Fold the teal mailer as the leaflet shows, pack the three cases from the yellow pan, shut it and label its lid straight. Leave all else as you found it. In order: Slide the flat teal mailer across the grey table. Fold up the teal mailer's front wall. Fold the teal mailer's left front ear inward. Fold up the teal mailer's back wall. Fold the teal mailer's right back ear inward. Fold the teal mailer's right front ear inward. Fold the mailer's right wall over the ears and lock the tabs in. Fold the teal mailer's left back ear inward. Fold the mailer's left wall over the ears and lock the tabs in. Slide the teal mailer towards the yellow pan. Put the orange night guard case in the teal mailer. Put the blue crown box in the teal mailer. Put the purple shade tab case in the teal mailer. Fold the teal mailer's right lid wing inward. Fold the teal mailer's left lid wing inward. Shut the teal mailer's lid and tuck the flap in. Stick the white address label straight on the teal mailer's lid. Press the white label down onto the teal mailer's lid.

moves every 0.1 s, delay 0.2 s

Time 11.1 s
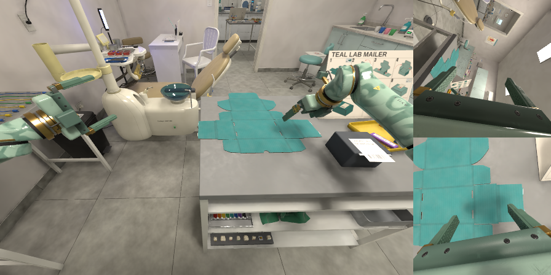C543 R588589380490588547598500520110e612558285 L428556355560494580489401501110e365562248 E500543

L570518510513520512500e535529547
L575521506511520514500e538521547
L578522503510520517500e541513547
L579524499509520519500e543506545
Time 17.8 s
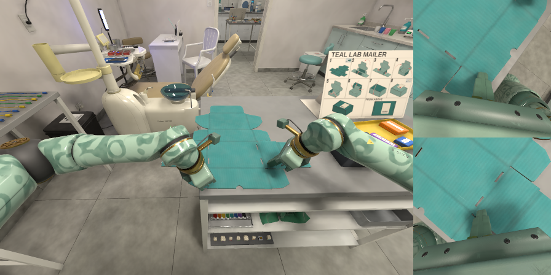C543 R553608336469591527563498578000e621567270 L502610318537591518543501410000e409561299 E500543

R498503497 L499502498
R499494498 L501492501
R503486501499501500500 L505481508500498500500
R518484511500505500500 L515481525500495499500
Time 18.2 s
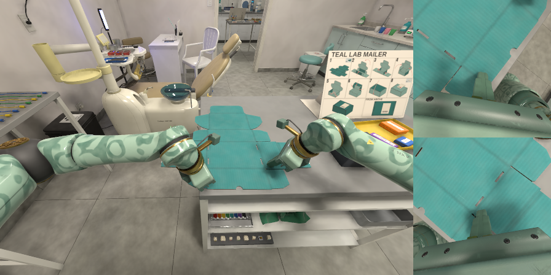C543 R552608335469591526563499578000e621567270 L502609318536592517543500410000e410560299 E500543

R533489519499509500500 L525490541500492499500
R541495525499511500500 L530496550501490498500
R542498526500511500500 L530496551502490498500
R537500522501510500500 L527498545502491498500
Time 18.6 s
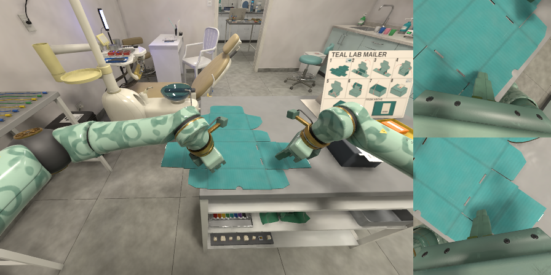C543 R564603343472592528571500570000e623563269 L511604334536591521553499415000e421557303 E500543

R530502517501509500500 L522502537502492499500
R519508510500506500500 L514509523501495499500
R508513504 L506514510
R501514501 L500516503501499500500
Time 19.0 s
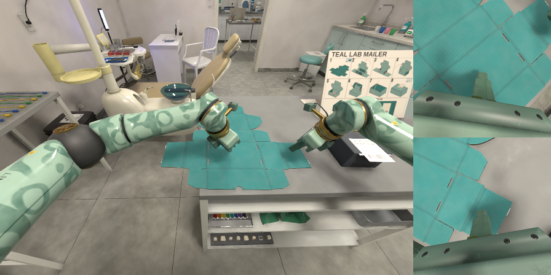C543 R577605351475591532579501561000e623562268 L520605349534590526561500421000e435557305 E500543

R500512500 L499515501
R500507499 L500509499
L500504499
hold
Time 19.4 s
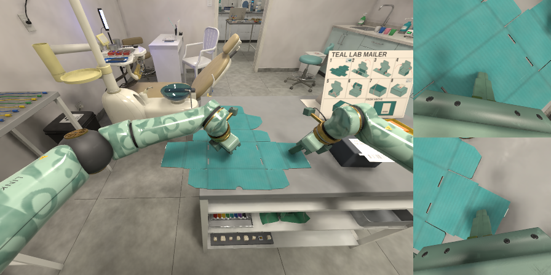C543 R578609352475591533579500561000e623564268 L521610351534590528562500422000e436560305 E500543

hold
R500504494500499499500 L501504494499501500500
R500504487499497499500 L501504487499503501500
R499504478499493500500 L500505477498505502500
R497504472499491500500 L499505470497506503500
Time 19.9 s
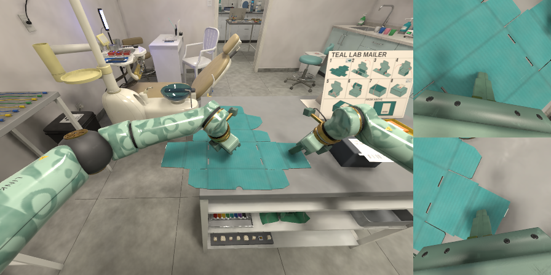C543 R578608351475591533579499561000e624564267 L521610350535590528562500421000e435560305 E500543

R494504469498492500500 L496505466497507503500
R491504467498493500500 L493505465498507502500
R486504467498493500500 L488504465498507501500
R482504468498493500500 L484504466498507501500
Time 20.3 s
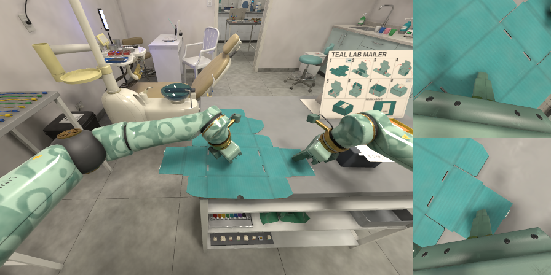C543 R576608340472591530572499570000e629561259 L520610338534591523554501416000e430559304 E500543

R478504469498493501500 L480504467498507501500
R474504470498493501500 L476504468498506500500
R472504473499493500500 L474504471499504500500
R471504476499493500500 L473504474499503501500
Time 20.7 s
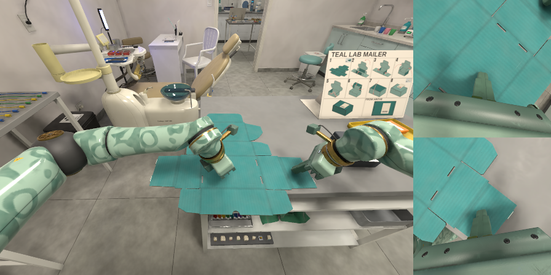C543 R569609327469591528565499576000e631559254 L513610324536591519545501411000e419560302 E500543

R476504481498494501500 L478505481
R482504487498496501500 L484505487498501501500
R489504492 L490505492
hold
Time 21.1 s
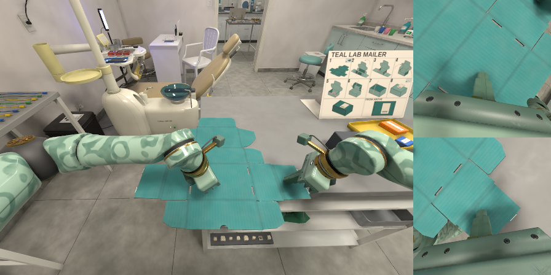C543 R560609319467591525558499581000e630560255 L504610315538591518542501409000e409560299 E500543

R497504498499499500500
hold
R497501499499500500510 L498503498
R495492499498501500506 L498499498
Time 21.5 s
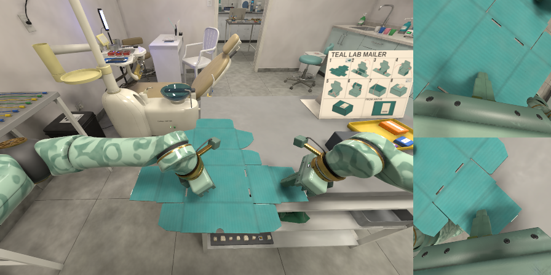C543 R558609318467591524557499582000e630561256 L502610314538591518542500409000e409560299 E500543

R491482501498504500515 L498494498
R479484504495512498500 L495488497500502498500
R466494506492520495539 L489485495501503495500
R454499509489527493500 L483489492502504493500
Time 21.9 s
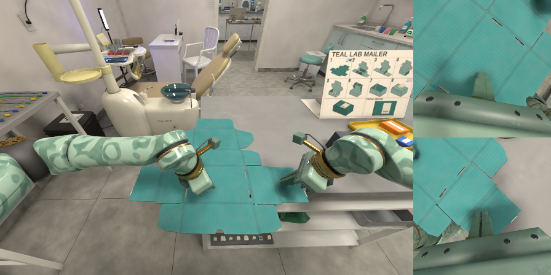C543 R555604318469592523561501579020e627562262 L501608313538591517542500409000e407559298 E500543

R447500510488532493523 L479492490503505490500
R447500509488532493500e441496561 L478493489503505489500
R449499507488531493517e442483553 L478493488502505489500
R455499506489527494500e447479541 L478493489502505489500
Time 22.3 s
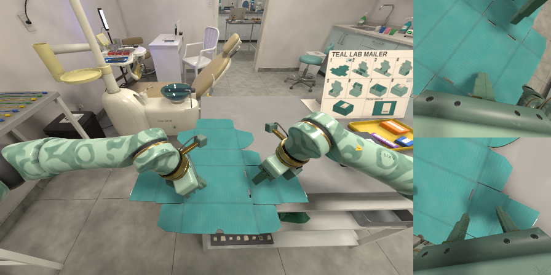C543 R538604321484597518585505552069e611567281 L495604310547586517537498407000e397560292 E500543

R461499505491523495508e454482529 L478493489503505489500
R471500504494517496500e465486519 L479493489503505490500
R480502503496512498500e477491511 L482494490502505491500
R488508501497507499500 L485495491501504492500
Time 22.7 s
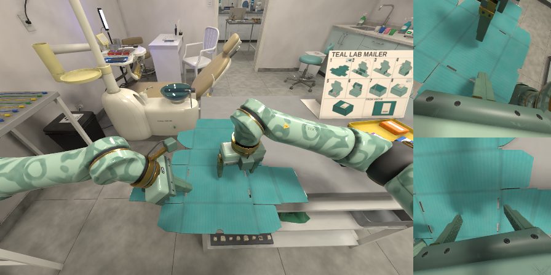C543 R517603324500600504600500510094e585558302 L485600305564575517528497404000e378561274 E500543

R494514500498504500500 L487495493501503493500
R498516500 L490496494501503495500
R500514500 L493498496501502497500
R500509500 L497499498
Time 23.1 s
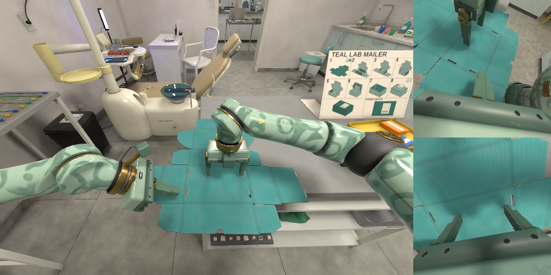C543 R512608324502600500600498500094e580560303 L478598302572567515523497403000e371559264 E500543

R501506499500500499503 L499500499500500499500
R501506499500500499503
hold
hold
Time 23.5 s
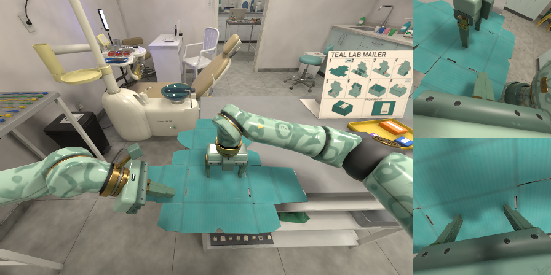C543 R512609325500600500600500500095e581561302 L476597301574565514522497402000e370559262 E500543

hold
hold
hold
L500500501
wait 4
L500500500500501500500e501504499
L501499499500502499500e501507498
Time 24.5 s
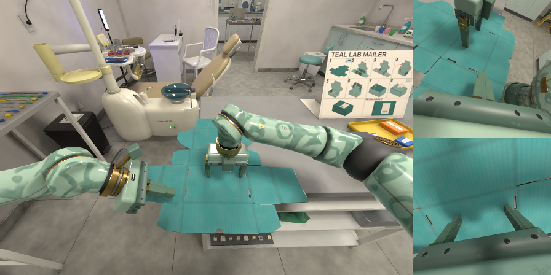C543 R512609325500600501600500500095e581561302 L476597301574565514522497402000e370559263 E500543

L501499497499502498500e500509496
L500499496499503497500e500512493
L500498496500504496500e500514491
L499497495500504495500e500516488
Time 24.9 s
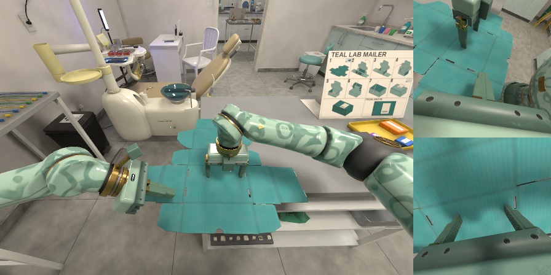C543 R512609325500600500600500500095e581561302 L477597300576564511518496402000e370563261 E500543

L497497495500504495500e500518485
L495497495500504494500e501518482
L493497495500504493500e500518479
L490497495501503493500e500517476
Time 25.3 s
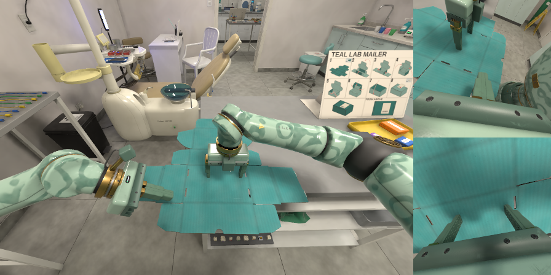C543 R512609325500600500600500500095e581561302 L475596298582557507512495401000e370570255 E500543

L487497495501502494500e499515475
L485497495502502494500e499512474
L484498495502502494500e499510474
L483498495502501495500e500508475
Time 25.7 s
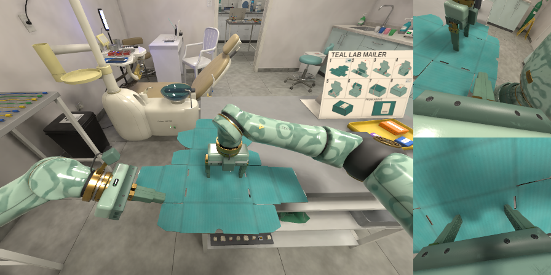C543 R512609325500600501600500500095e581561302 L471594296586550505509495400000e370575247 E500543

L483499495502501495500e500506476
L485499495502500496500e500503479
L487499496502500497500e499500483
L489499497e499500487
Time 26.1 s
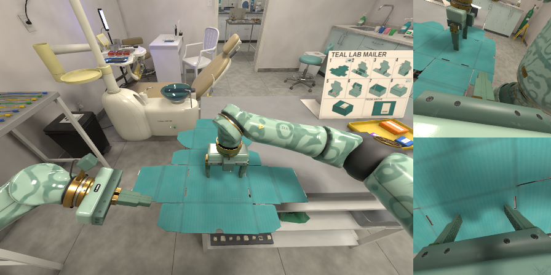C543 R512609325500600501600500500095e581561302 L462594294590543506507498400000e370579233 E500543

L492499498501500499500e500500491
L496499499
L498500500
hold
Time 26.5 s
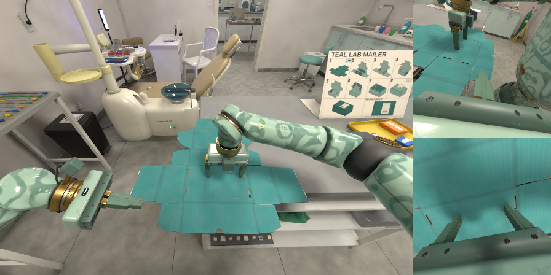C543 R512609325500600501600500500095e581561302 L459593293591541507507500400000e370578229 E500543

hold
L501502500500500499500
L501510497500498495500
L502519494501495491500
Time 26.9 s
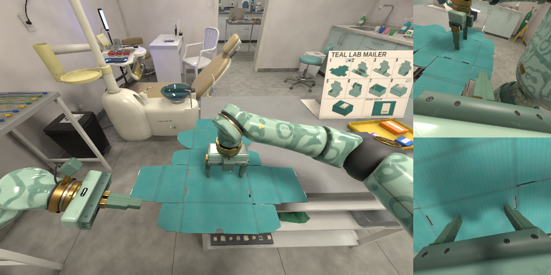C543 R512609325500600501600500500095e581561302 L459594293591541507507500400000e370579228 E500543

L502526492502492488500
L502531490503490486500
L501533490503490485500
L503532491503491485500
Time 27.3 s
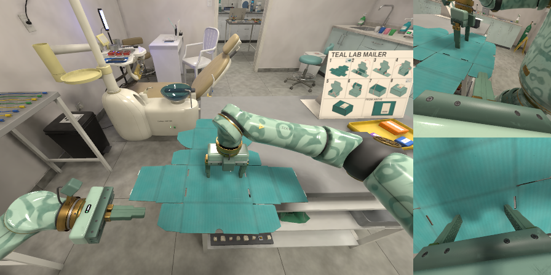C543 R512609325500600500600500500095e581561302 L460604289595524518518501402000e377588214 E500543

L512528493502492487500
L523522496502493489500
L536512500501495493500
L544503504501497497500
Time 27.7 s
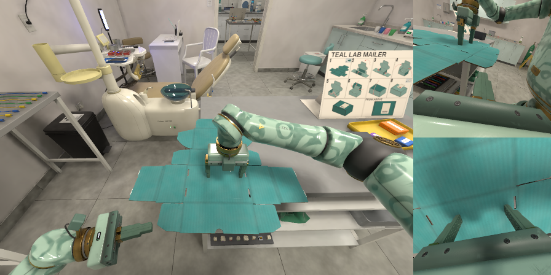C543 R512609325500600501600500500095e581561302 L465617286595504531531500405000e392598202 E500543

L540498505500498499500
L530495503500499499500
L518486500500500500500e506504501
L507478498500500502500e496498501
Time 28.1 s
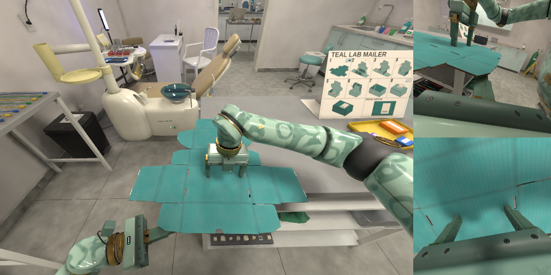C543 R512609325500600501600500500095e581561302 L481616288594500534534499406000e401605204 E500543

L501472502498501505500e484494510
L500469507497503507500e477494524
L500470515497505509500e477496538
L501474522497505510500
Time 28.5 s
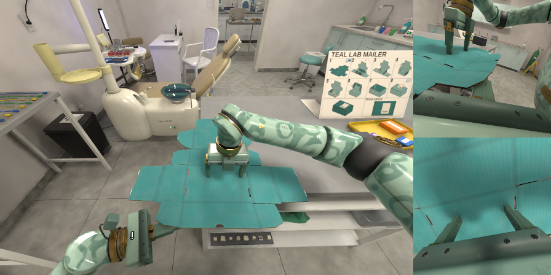C543 R512609325500600500600500500095e581561303 L483605289594507532532499405000e396603208 E500543

L500480529498505510500
L500486532498505510500
L500494536497504512500
L500502536497503512500
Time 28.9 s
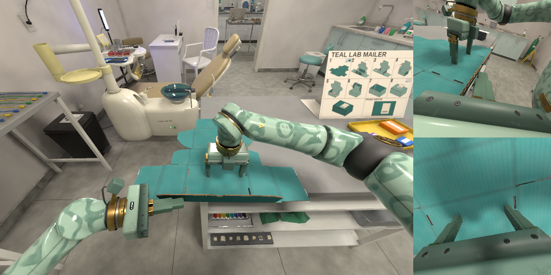C543 R512609325500600500600500499096e581561303 L483597299594523523524500403000e389602231 E500543

L499509531498502511500
R501506498 L499512525498501509500
L499509515499499505500
L499505505500499502500
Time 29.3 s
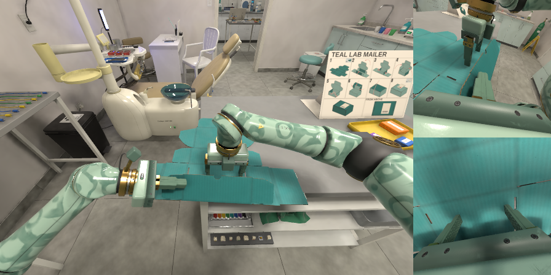C543 R512609325500600501600500499096e581561302 L483599311590539518520499402000e389599249 E500543

L496500491501501499500
L491496477501504497500
L484500466500506497500e483493470
L479506462500508499500e480488468
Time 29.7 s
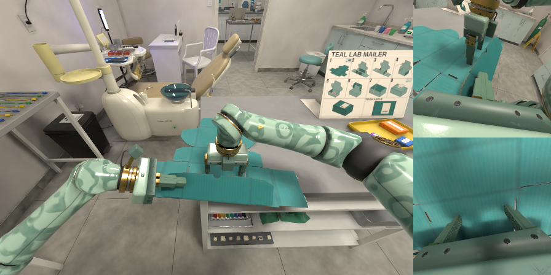C543 R512609325500600501600500499096e581561302 L482598308591538516517500402000e387597246 E500543

L479511470500507502500e481485475
L483512481499506503500e486487485
L490509491
L497504496499501501500
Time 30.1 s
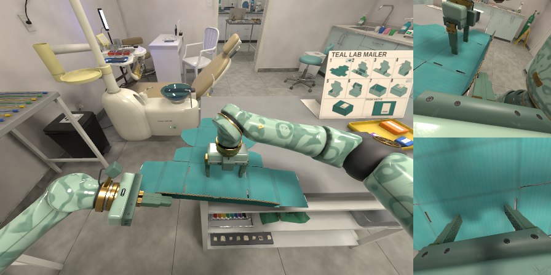C543 R512609325500600501600500499096e581561302 L474602296592539507508500400000e379592235 E500543

L500501499
hold
L499501500500501501510
L497503501501505503508
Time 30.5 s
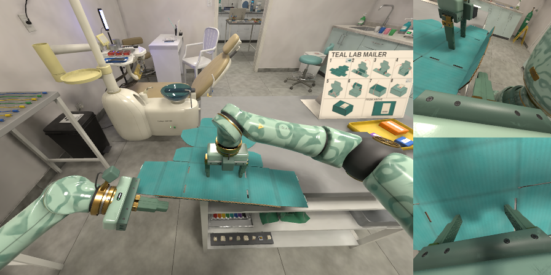C543 R512609325500600501600500499096e581561302 L473603295591540506507499400000e379591235 E500543

L494506502501508506513
L493506503500509507500
L495504505500508505517
L501497512500505502500
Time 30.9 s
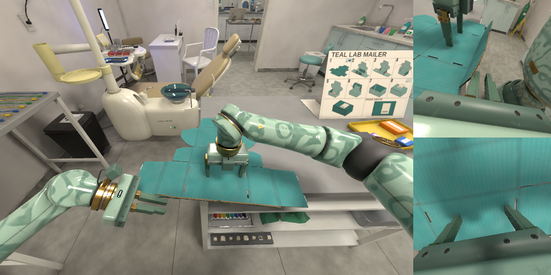C543 R512609325500600501600500499096e581561302 L471605295589546499499500400013e378590238 E500543

L509490518500502499515
L518489517500501498500
L525493513500500499491
L528496505
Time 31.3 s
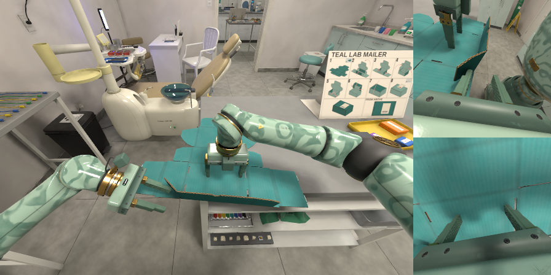C543 R512609325500600501600500499096e581561302 L474603301588547493492500400044e382591250 E500543

L527499499501500499475
L524501495
L519502494500499500500
L511502495
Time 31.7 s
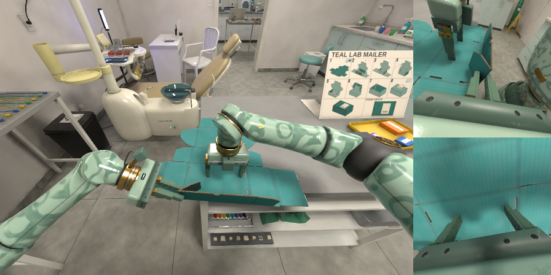C543 R512609325500600501600500499095e581561302 L485602302588546493492501400013e388595255 E500543

L503501498500500500524
L493500501
L482499504499500500527
L468498508
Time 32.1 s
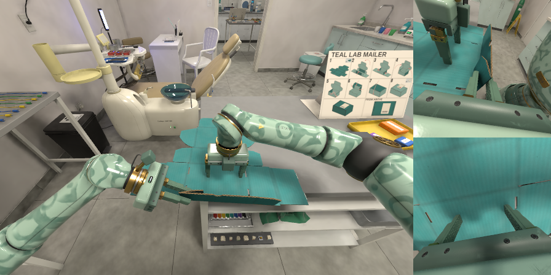C543 R512609325500600501600500499095e581561302 L486602301588547494492501400037e389595255 E500543

L459496514499500499503e482486491
L457492522499500498500e486486497
L462490530499500497500
L469491538497500496500
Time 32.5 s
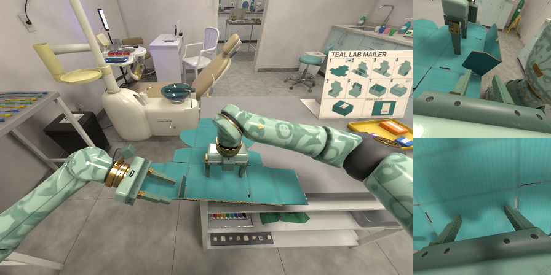C543 R512609325500600501600500499095e581561302 L471600307589546493493499400048e382590252 E500543

L478494544493500495500
L488497548489499494500
L496501550486499494503
L500504548483498494500
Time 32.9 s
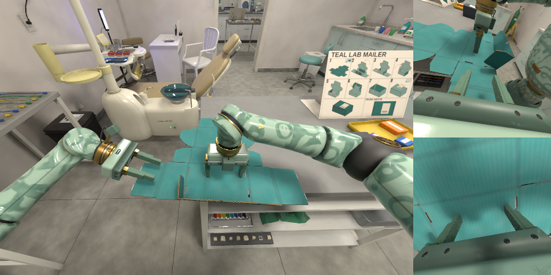C543 R512609325500600501600500499095e581561302 L460598323591540490492493401048e383587259 E500543

L502506545480497494500
L504511534475495493500
L506516525470493493500
L507519520467492494500
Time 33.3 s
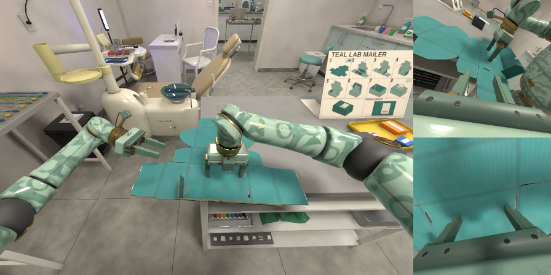C543 R512609325500600501600500499095e581561302 L460600342595526484493466406051e395583278 E500543

L508518518467492494503
L507516516471493494500
L506514514476494495500
L507511510483495497500
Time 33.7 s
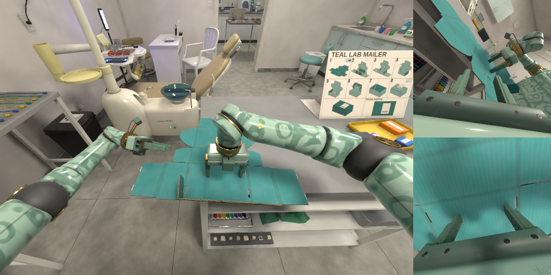C543 R512609325500600501600500499095e581561302 L463608351599506486496424435054e411582290 E500543

L511507507489497498500
L521504503494500500500
L531502499
L536501497500502502500
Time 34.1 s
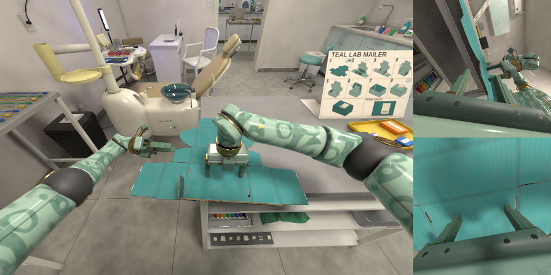C543 R512609325500600501600500499095e581561302 L469611354599501490496413450054e422579295 E500543

L536500497500502502497
L533499498500502501500
L525498497500501501478
L513494495
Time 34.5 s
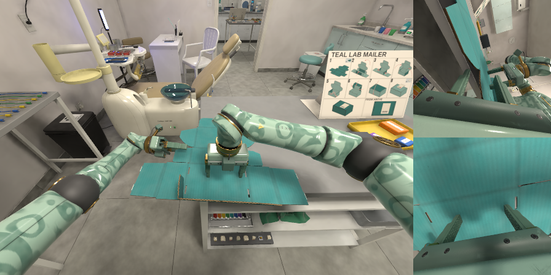C543 R512609325500600501600500499095e581561302 L484611353599503487496413451051e425584293 E500543

L504489492500500500481
L499486491e486513487
L499486491500501500487e489510489
L500490495
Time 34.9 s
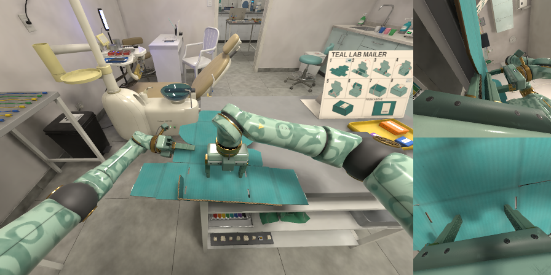C543 R512609325500600500600500500095e581561302 L488607350599503487496413451013e420588288 E500543

hold
hold
hold
hold
hold
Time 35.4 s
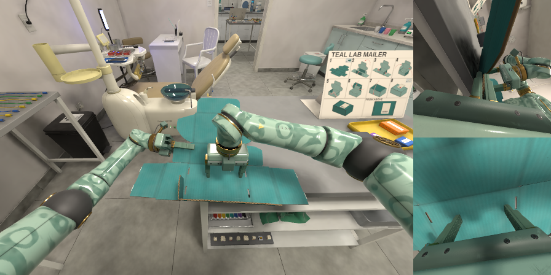C543 R512609325500600501600500500095e581561302 L487605349599503486496412452003e419590287 E500543

hold
R501491499500499499500
R504478499501497500489
R513474498506489504500 L499500499502500500500
R522479496511480509476 L499500498503500500500
R530483495514473514500 L500498497507500500500
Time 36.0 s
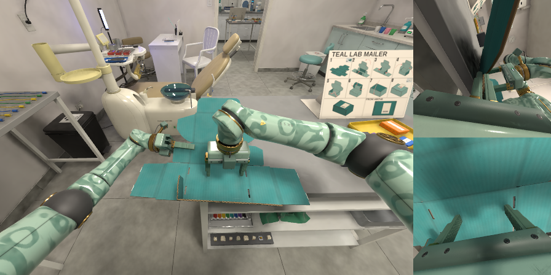C543 R513603324499600502600501504085e585557302 L488605349599503486496412452003e419590286 E500543

R534485494515468516487 L501497496512500500500
R535485492517466516500 L500495494519500499500
R534485491517467516486 L500494492524500498500
R535487489517467516500 L500494491527500498500
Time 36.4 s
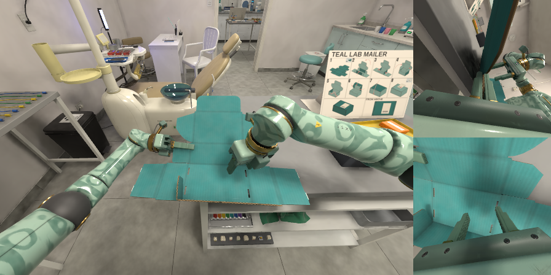C543 R526596322474595518587515547057e611558285 L487603348599504487495419442003e417591285 E500543

R535491487517467516488 L499495490528500499500
R534494485516468516500 L500496489528501499500
R532497485515470516492 L500497488528501499500
R527499487514474513500 L499499488529500499500
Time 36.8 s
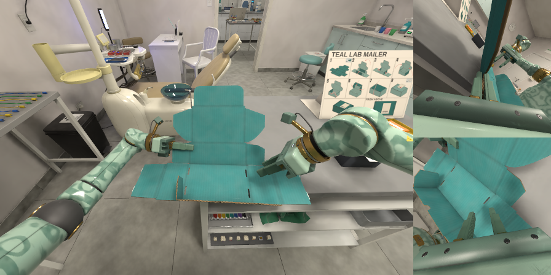C543 R541592317443580520549514586031e630555258 L487600345599505489494446416003e413594280 E500543

R522499489511479511497 L499501488529500499500
R515498492508485508500 L500502488529500499500
R510499494505490505500 L500504488529500500500e496509486
R505500497502495503500 L500506488529500500500
